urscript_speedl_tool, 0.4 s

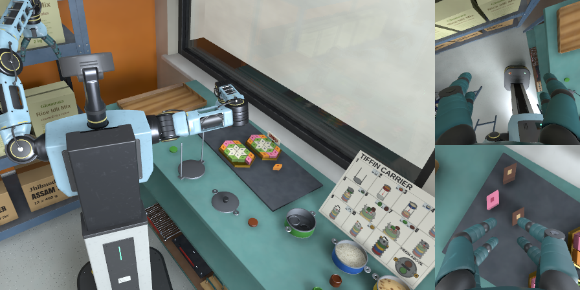R 117 1007 1493, 13 94 30, 92 0 -39, 32, tips 19 -24 131, 19 24 131, -19 25 131, -19 -25 131. L -657 645 1310, 0 100 0, 94 0 35, 112, tips 19 66 131, 19 -66 131, -19 -66 131, -19 66 131. Base. Camera 1083, 5 62 78, 100 -8 0

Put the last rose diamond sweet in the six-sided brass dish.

speedl(in_tool([0.132, -0.063, 0.059, 0.00, 0.00, 0.00]), a=5) # right
rq_move(181) # right
set_thumb([0.000, 0.000, 0.000]) # right
set_index([0.000, 0.000, 0.000]) # right
set_middle([0.000, 0.000, 0.000]) # right
set_ring([0.000, 0.000, 0.000]) # right
speedl(in_tool([0.001, 0.000, 0.000, 0.00, 0.00, 0.00]), a=5) # left
rq_move(0) # left
set_thumb([0.000, 0.000, 0.000]) # left
set_index([0.000, 0.000, 0.000]) # left
set_middle([0.000, 0.000, 0.000]) # left
set_ring([0.000, 0.000, 0.000]) # left
set_base([0.000, 0.000, 0.000])
